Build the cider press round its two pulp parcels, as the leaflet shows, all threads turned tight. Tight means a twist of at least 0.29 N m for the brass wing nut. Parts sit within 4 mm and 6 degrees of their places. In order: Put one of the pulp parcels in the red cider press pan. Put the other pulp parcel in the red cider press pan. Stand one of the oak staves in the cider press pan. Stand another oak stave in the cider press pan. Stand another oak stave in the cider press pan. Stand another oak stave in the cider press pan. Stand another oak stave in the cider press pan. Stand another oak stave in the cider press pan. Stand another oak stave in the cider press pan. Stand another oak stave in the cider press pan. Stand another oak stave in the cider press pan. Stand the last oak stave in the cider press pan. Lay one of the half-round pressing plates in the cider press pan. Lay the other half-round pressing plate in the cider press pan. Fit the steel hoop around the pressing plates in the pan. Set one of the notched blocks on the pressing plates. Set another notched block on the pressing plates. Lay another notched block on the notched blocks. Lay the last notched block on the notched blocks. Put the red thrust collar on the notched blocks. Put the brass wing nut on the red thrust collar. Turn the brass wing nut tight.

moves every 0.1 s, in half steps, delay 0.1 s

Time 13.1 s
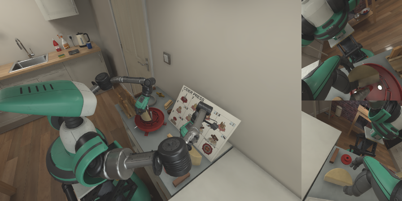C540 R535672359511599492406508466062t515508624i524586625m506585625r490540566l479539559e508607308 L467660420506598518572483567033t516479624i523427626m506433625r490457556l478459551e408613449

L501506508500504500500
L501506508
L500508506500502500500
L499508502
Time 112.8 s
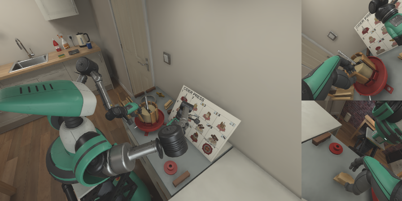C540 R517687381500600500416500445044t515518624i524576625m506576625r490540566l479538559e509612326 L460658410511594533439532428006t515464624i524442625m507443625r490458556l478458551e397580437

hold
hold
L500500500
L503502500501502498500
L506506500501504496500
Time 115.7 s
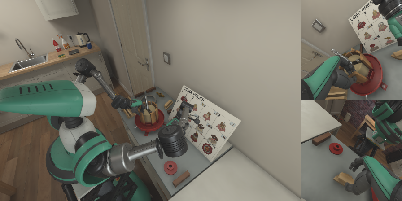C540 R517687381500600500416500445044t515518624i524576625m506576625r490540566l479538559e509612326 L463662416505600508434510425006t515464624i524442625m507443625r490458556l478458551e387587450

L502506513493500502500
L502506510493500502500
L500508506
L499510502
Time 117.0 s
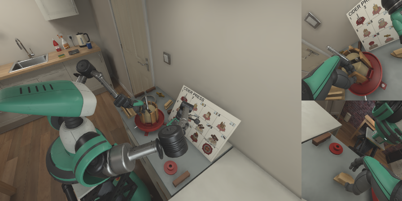C540 R517687381500600500416500445044t515518624i524576625m506576625r490540566l479538559e509612326 L464666419503600501434503425006t515464624i524442625m507443625r490457556l478458551e386590452

Lt500502500i500498500m500498500
L498496499t500499500i499500500m500501500
L496472499t500501500i500498500m500498500
L488448505500502500500t500506500i500494500m500493500r500501502l500501502
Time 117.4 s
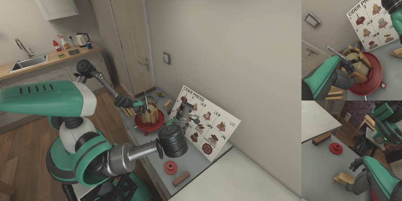C540 R517688381500600500416500445044t515518624i524576625m506576625r490540566l479538559e509612326 L464666419503600501434503425010t515466624i524440625m507441625r490458556l478458551e386590452

L461446533502506501500t500508500i500493500r500501503l500501503
L434464562502512501500t500506500i500495500r500501507l501503504e385506533
L420486587499514502500t500502500l501501505e361530539
L423502597499514502500l500500503e357550535
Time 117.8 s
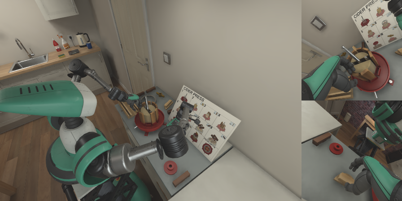C540 R517688381500600500416500445044t515518624i524576625m506576625r490540566l479538559e509612326 L455657427503600502430504429024t515473624i524434625m507434625r490460561l479461555e372589456

L427512604499514502500r500500503l500500503e361568524
L432518605500514503500
L433518606500512503500r500500502l500501502
L434522604500512503500
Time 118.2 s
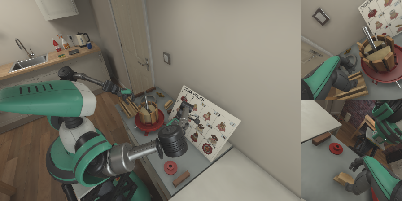C540 R517687381500600500416500445044t515518624i524576625m506576625r490540566l479538559e509612326 L441660446503600500423502436024t515473624i524434625m507434625r490460565l479461558e344601461

L434522604502512501500l500500501
L434524604500512503500
L434524602500512503500
L434522602499514502500
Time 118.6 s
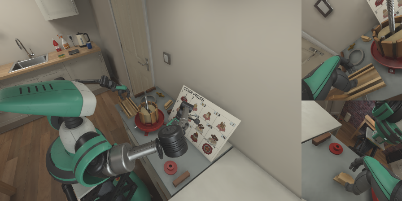C540 R517687381500600500416500445044t515518624i524576625m506576625r490540566l479538559e509612326 L428664467502600500418502443024t515473624i524434625m507434625r490460566l478461559e324618457

L433522600502512501500
L430520598502510501500
L427518585502504501500
L429518568499500502500t500497500i500502500m500503500
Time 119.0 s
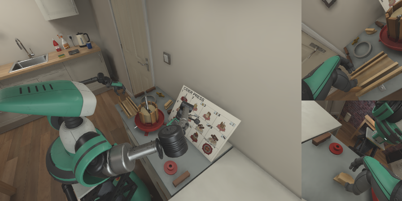C540 R517687381500600500416500445044t515518624i524576625m506576625r490540566l479538559e509612326 L414669487502600500414501449024t515473624i524434625m507434625r490460566l478461559e314628450

L449524541t500495500i500504500m500505500
L473532516502498501500i500504500m500505500
L493526502t500496500i500504500m500505500
Lt500496500i500505500m500505500
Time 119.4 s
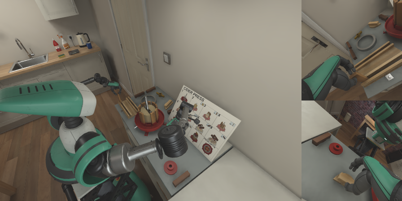C540 R517687381500600500416500445044t515518624i524576625m506576625r490540566l479539559e509612326 L405674494501600500415501448015t515468624i524438625m507439625r490460566l478461559e309632446

Lt500496500m500505500
Lt500496500i500505500
Lt500496499i499501500m499502499
L500500500t501488496i499504498m499505497r500500498l501500498
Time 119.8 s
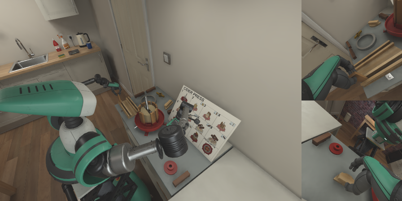C540 R517687381500600500416500445044t515518624i524576625m506576625r490540566l479538559e509612326 L405675494501600500415501448009t515466625i524442626m507443626r490460566l478461559e309632446

Lt502481492i498507496m499509495r500500497
Li499509496l501499497
Lt502481493i498510497m499511495r500500497
L500482500r500500497l501500498
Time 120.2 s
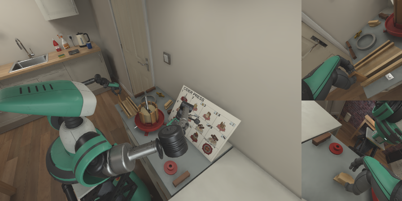C540 R517687381500600500416500445044t515518624i524576625m506576625r490540566l479538559e509612326 L405675494501600500415501448006t515463624i523442625m506443625r491460563l479461557e309632446

L500452497l500500498
L508436478500514500500r500500497l500500498
L520444443500536500500e507502504
L534460408500558500500t502480492r499500497l500499498
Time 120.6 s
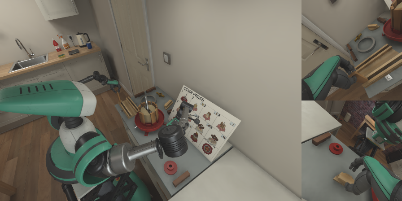C540 R517687381500600500416500445044t515518624i524576625m506576625r490540566l479538559e509612326 L406666491501600501412501453006t515464624i523442625m505444625r491460560l479460554e309631446

L544470387498566499500
L553478380498568499500
L559482379498564499500r500499499l500499498
L564484381500564500500
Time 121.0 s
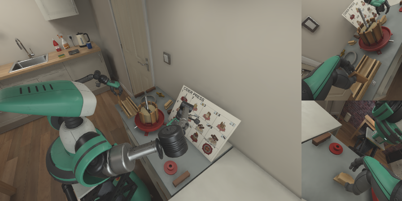C540 R517687381500600500416500445044t515518624i524576625m506576625r490540566l479538559e509612326 L415661470502600501400502495006t515464624i523442625m505444625r490460558l478459552e311630448

L570486384499566504500
L575490385502568507500t501481492i499510496r500499499e588422548
L579492386502568510500e610412547
L582494386502566510500e628414538
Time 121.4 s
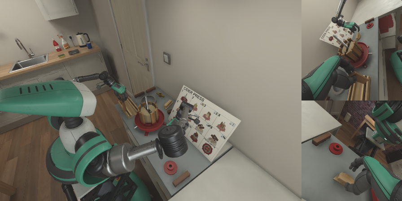C540 R517687381500600500416500445044t515518624i524576625m506576625r490540566l479538559e509612326 L427658450500600501406499534006t515464624i523442625m505444625r490459557l478459551e323618457

L583496384501562508500r500498499e640426527
L585498386501560508500e650440515
L588496388501562508500e662454501
L588496394502566510500e669468487
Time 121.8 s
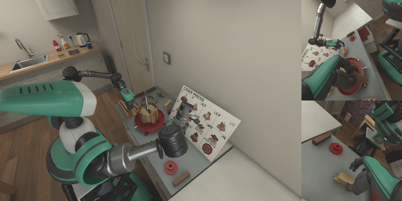C540 R517687381500600500416500445044t515518624i524576625m506576625r490540566l479538559e509612326 L445657426493600506433491573006t514464624i523443625m505444625r490457556l478458551e350603462

L586498400502572510500e671488472
L588494407507570511500e669496453
L594492409509562511500e669500429
L588490433517554511500e645500416
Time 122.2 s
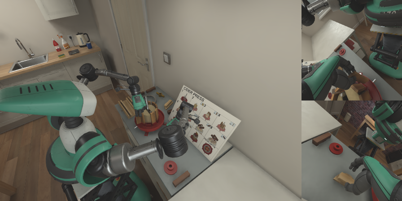C540 R517687381500600500416500445044t515518624i524576625m506576625r490540566l479538559e509612326 L462656408490598514475484595006t514464624i523443625m505444625r490457556l478458551e385598457

L573490473521550510500e615502417
L547500506519538508500e573504439
L520520520510520503500
L503528518
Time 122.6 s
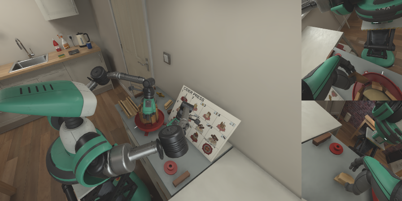C540 R517688381500600500416500445044t515518624i524576625m506576625r490540566l479539559e509612326 L476655403489595529506471596006t514464624i523443625m505444625r490457556l478458551e409599442

L498518512
hold
hold
hold
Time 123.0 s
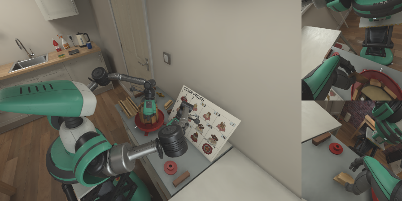C540 R517687381500600500416500445044t515518624i524576625m506576625r490540566l479538559e509612326 L476658406490595530507471595006t514464624i523443625m505444625r490457556l478458551e409601442

hold
hold
hold
L500502503499504502500t500481493
L499504507499506502500
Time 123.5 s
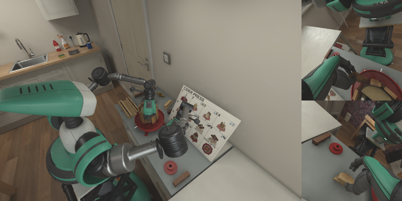C540 R517687381500600500416500445044t515518624i524576625m506576625r490540566l479539559e509612326 L476658405490595530507471595006t514464624i523443625m505444625r490457556l478458551e409601442

L501508508497506503500
L500510506
L500510500
L501508496
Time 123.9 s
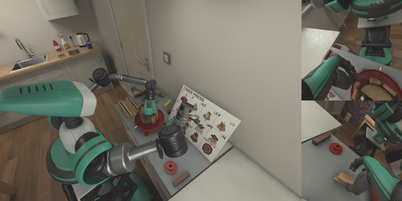C540 R517687381500600500416500445044t515518624i524576625m506576625r490540566l479538559e509612326 L476660407489595528510473596006t514464624i523443625m505444625r490457556l478458551e410602442

L504504493
L506502492
L508502491
L505500497498500499500
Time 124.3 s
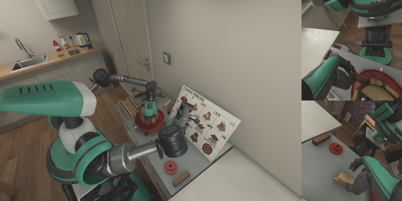C540 R517687381500600500416500445044t515518624i524576625m506576625r490540566l479538559e509612326 L476661406489595529510472596006t514464624i523443625m505444625r490457556l478458551e411603442

L499498504494502498500
L495496512490502497500
L495496515487500497500
L495498515487500497500
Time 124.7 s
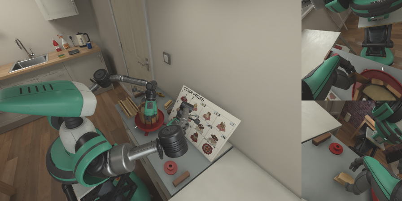C540 R517687381500600500416500445044t515518624i524576625m506576625r490540566l479538559e509612326 L477661406491596525511476596006t513464624i523443625m505444625r490457556l478458551e410604443

L495498515487500497500e486504517
L494500513488502495500
L495498515490502497500
L494500513490502497500
